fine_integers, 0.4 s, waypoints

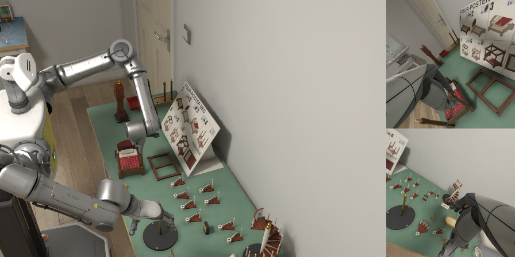R 438 -476 310, 0 0 -100, 100 0 0, 104, tips 9 -10 133, 25 112 135, 7 113 135, -11 113 131. L 481 66 165, 0 0 -100, -9 -100 0, 2, tips 16 -38 134, 17 -65 135, 7 -47 77, -11 -44 69. Base. Camera 346 -1270 1376, 21 75 -63, 97 -25 3
43834,-47564,31032,-22196,-22195,8,10370,876,-998,13307,2489,11225,13492,652,11268,13535,-1137,11308,13135,48104,6555,16517,-31354,1352,-47,222,1638,-3752,13437,1705,-6454,13510,677,-4734,7741,-1074,-4423,6860,0,0,0

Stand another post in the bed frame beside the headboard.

43843,-47549,31040,-22192,-22191,0,10370,877,-993,13308,2491,11221,13493,655,11266,13535,-1140,11305,13136,48129,6557,16520,-31356,1352,-49,1200,1535,-3032,13440,1610,-7085,13513,677,-4734,7891,-1074,-4373,7010,-14,9,-3
